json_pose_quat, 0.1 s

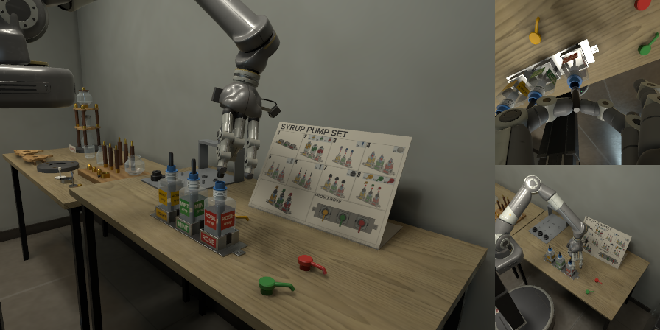R 450 -219 213, -26 2 -97, -24 -97 4, 7, tips 0 -18 157, 30 96 176, 0 12 159, -30 98 175. Base. Camera 88 -882 381, 52 82 -23, 85 -53 3
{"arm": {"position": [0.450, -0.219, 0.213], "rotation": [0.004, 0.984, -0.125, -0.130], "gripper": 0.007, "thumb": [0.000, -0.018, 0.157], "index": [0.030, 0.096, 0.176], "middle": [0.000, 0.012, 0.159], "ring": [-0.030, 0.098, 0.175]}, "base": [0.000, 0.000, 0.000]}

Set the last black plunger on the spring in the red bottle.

{"arm": {"position": [0.451, -0.218, 0.211], "gripper": 0.000, "thumb": [0.000, -0.012, 0.155], "middle": [0.000, 0.004, 0.155], "ring": [-0.030, 0.097, 0.176]}}
